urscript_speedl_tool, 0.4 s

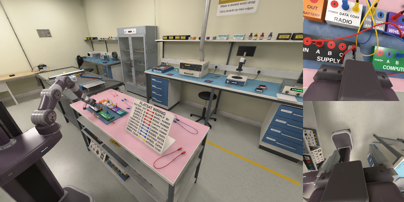R -651 557 168, 0 100 0, -34 0 -94, 94. L -623 718 1226, 39 81 43, 73 0 -68, 12. Base. Camera 773, -2 47 88, 100 3 0

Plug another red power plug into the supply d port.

speedl(in_tool([0.000, -0.003, -0.001, 0.00, 0.00, 0.00]), a=5) # right
rq_move(0) # right
speedl(in_tool([0.010, -0.001, -0.009, 0.00, -0.02, 0.00]), a=5) # left
rq_move(189) # left
set_base([0.000, 0.000, 0.000])
